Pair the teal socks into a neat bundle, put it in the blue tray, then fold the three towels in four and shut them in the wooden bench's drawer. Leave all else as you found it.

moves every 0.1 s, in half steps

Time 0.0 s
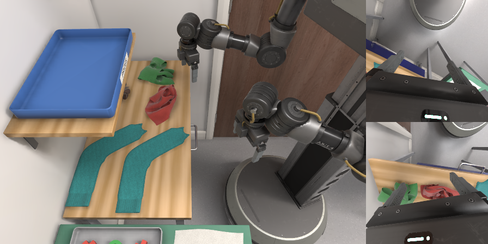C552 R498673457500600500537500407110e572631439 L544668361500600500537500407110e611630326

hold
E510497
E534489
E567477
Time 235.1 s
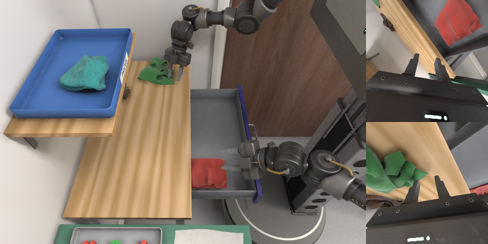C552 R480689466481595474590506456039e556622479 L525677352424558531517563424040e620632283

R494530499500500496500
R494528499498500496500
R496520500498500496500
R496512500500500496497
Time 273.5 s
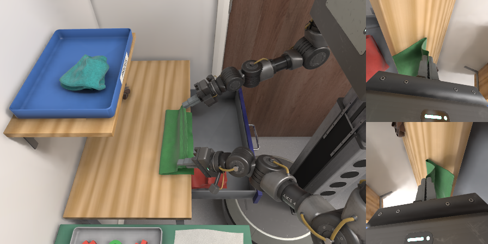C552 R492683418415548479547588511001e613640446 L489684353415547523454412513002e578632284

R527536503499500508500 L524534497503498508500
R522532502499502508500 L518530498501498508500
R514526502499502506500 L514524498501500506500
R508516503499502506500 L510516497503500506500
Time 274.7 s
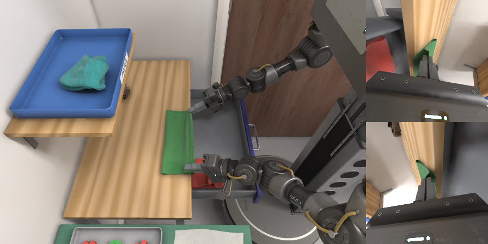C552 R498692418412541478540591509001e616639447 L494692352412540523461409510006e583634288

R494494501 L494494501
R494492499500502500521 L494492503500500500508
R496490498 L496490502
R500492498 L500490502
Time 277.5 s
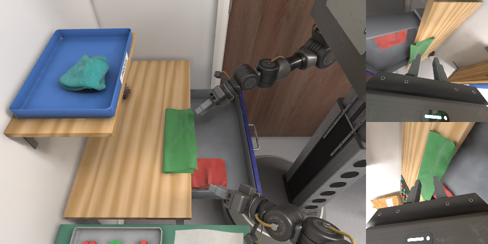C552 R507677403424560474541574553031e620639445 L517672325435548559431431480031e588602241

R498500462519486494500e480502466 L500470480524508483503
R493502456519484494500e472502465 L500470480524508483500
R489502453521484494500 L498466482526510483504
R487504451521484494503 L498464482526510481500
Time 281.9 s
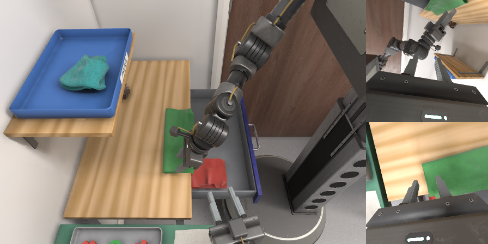C552 R488684352453588500501500600043e549620420 L517644312475509596403500475042e582587233

hold
R500502500
R500510500e494508501 L500510500e496508498
R500526500e494524503 L500526500e496524498
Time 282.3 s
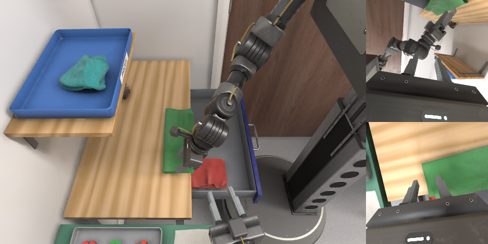C552 R488684352453588500501501600043e549620420 L517644312475509596403500475042e582588233

R500538502e496538502 L500538500e498538500
R500540500e500542500 L500540500e500542500
R500530500e500534500 L500530500e500532500
Re500518500 L500514500e500516500
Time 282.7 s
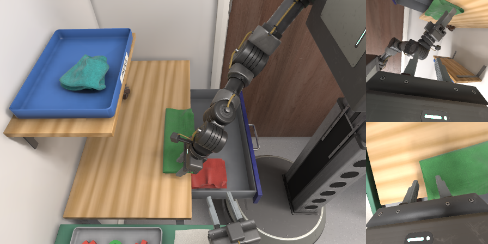C552 R488693352453588500501501600043e549628420 L517653312475509596403500475042e581595233

R500502502
hold
hold
hold
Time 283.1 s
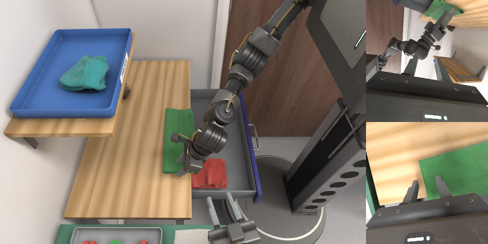C552 R488693352453588500501501600043e549629420 L517653312475509596403500475042e581596233

hold
hold
Re488492501
R500500500
R498504502502500500500
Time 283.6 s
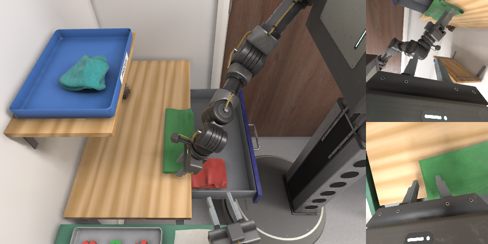C552 R488693352453588500501500600043e547627421 L517653312475509596403500475042e581596233

R500508502
R498510502502502500500
R498512504504502500500
R498510504e491492491
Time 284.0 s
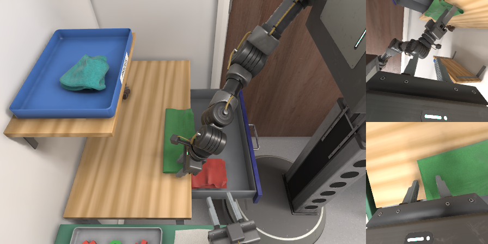C552 R488695353453588502502498600043e547627419 L517653312475509596403500475042e581596233

R498508502502500500500e489492495
R500506502502502500500
hold
R500506502500500500500
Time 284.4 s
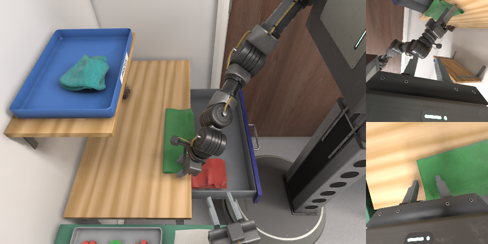C552 R488696353453588504503497600043e546626418 L517653312475509596403500475042e581596233

hold
R500506502500500500496
hold
R500506502500500498494
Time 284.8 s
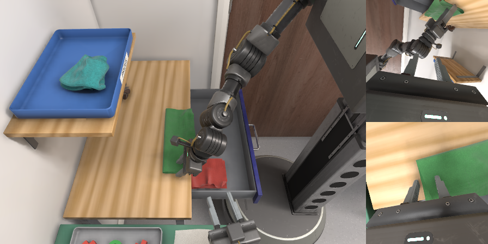C552 R488696353453588504502496600035e546626418 L517653312475509596403500475042e581596233

R500506504
R500506504500502500496
hold
R500506504500500500496
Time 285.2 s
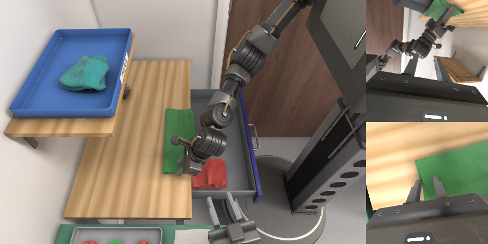C552 R488696354453588505503496600028e546626418 L517653312475509596403500475042e581596233

hold
R501506506500500498495
hold
R499506506500502500497
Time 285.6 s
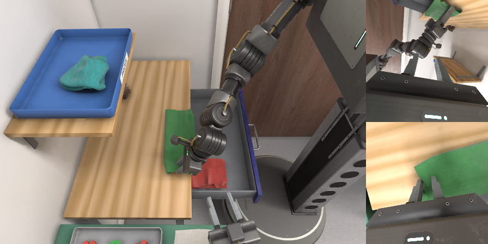C552 R488696354453588505503496600020e546626419 L517653312475509596403500475042e582596233

hold
R500506504502500500495
R501506506
R501506506502502498496
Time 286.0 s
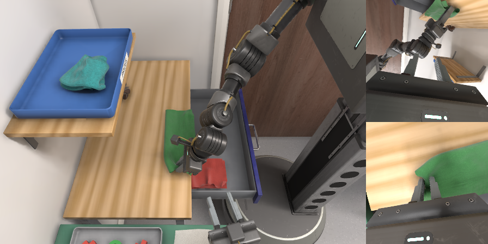C552 R488696355453588506503495600012e545626419 L517653312475509596403500475042e582596233

hold
R500506504500500500496
R501506506500500500500
hold
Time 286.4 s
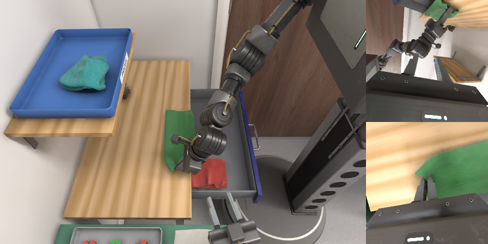C552 R488695355453588507504495600006e545626419 L517653312475509596403500475042e581596233

hold
R500506504502500498495
R501506506
R501506506500500500500
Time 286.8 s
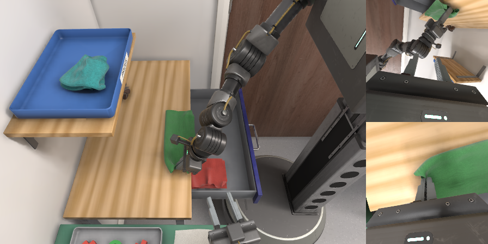C552 R488695355453588507504494600002e545626419 L517653312475509596403500475042e582596233

hold
hold
hold
hold
R499502506498500498500
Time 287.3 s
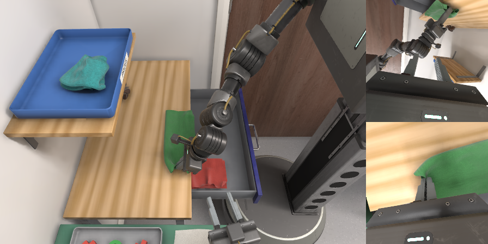C552 R488695356453588507504495600002e545626419 L517653312475509596403500475042e582596233

R499498508496500498500
R499492510492498499500
R502484514490498499500
R502476516488498501500
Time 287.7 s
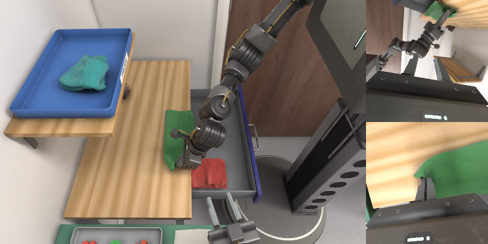C552 R488693358453588501503501600002e546628425 L516653312475509596403500475042e581596233

R500470518488498501500
R500470520488498499500
R500470520488500499500
R500472520488498501500
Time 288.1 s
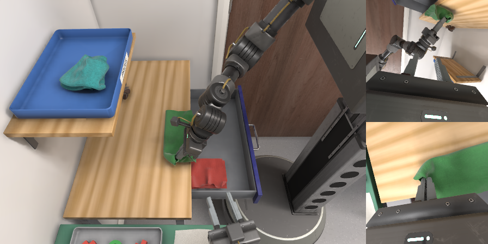C552 R488686362453588492502510600002e548632434 L517653312475509596403500475042e582596233

R498472522488498501500
R499474524488500499500
R498476520490500499500
R500486514494500501500
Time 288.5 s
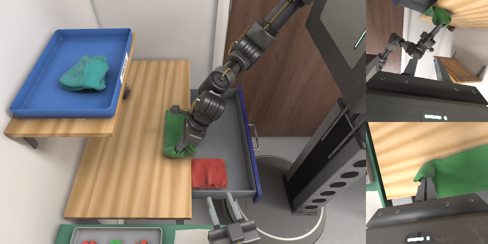C552 R488682366453587486501517599002e551635441 L517653312475509596403500475042e582596233

hold
hold
hold
hold
hold
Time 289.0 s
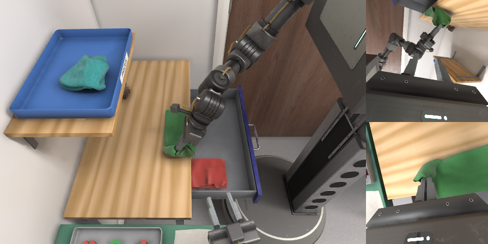C552 R488681367453587485501518598002e552635442 L517653312475509596403500475042e582596233

R500496504496500500500
R501490510494500499500
R500482520492500499500
R501476526490500501500
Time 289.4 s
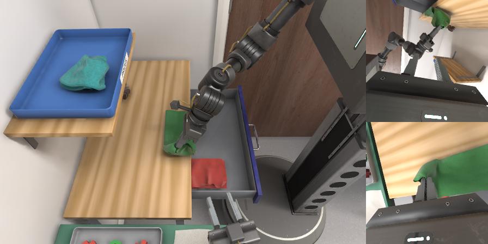C552 R488679369453586482501521598002e554637443 L517653312475509596403500475042e582596233

R500472534488500501500
R498470538486500500500
R499470542486500500500
R499472542488500499500e549522493
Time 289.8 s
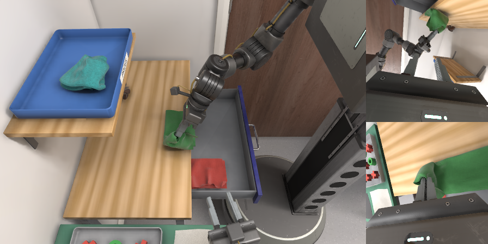C552 R488673377453584474501530595002e562641446 L517653312475509596403500475042e582596233

R498480540488500501500e547518487
R500488538488500501500
R500496538488500501500
R500502538488500499500
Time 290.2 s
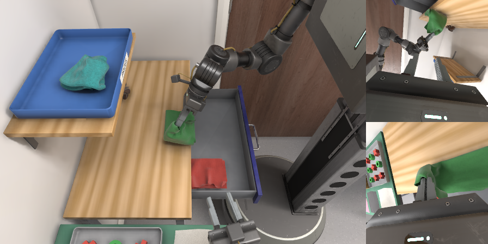C552 R488670385453581466500539592002e571644445 L517653312475509596403500475042e581596233

R500508538488500499500
R498512536488500499500
R498516538486500500500
R500518538486500500500
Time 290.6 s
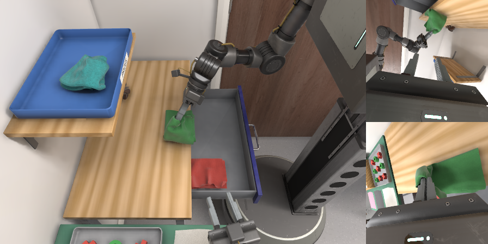C552 R487672392453579460501546589002e575646447 L517653312475509596403500475042e581596233

R500520538488500499500e519504522
R500520536488502499500
R500520534488502501500
R500522532488500501500
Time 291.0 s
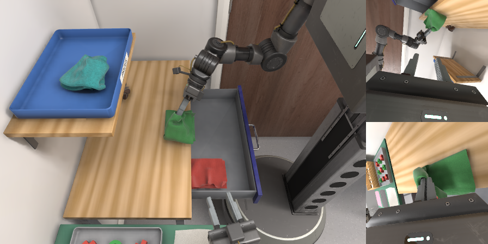C552 R487676400453575453501554584002e579646452 L517653312475509596403500475042e581596233

R501522528490500501500
R501524528492500501500
R499528528492500499500
R499532530492500499500
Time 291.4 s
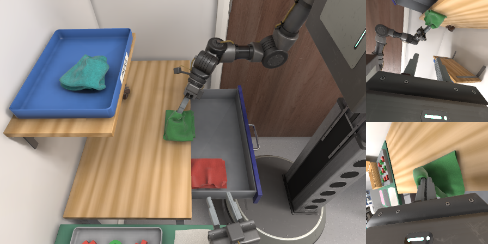C552 R487682407453571447501560580002e581646457 L517653312475509596403500475042e581596233

R501532528492500501500
R501532526492500501500
R501530524494500501500e505500508
R500526520494500501500
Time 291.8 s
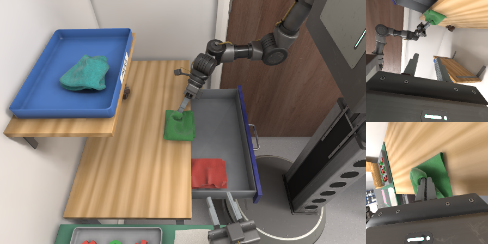C552 R487688412452568444501564577002e583646460 L517653312475509596403500475042e581596233

R501520512494500499500
R501512508496500498500
R500504504498500500500
hold
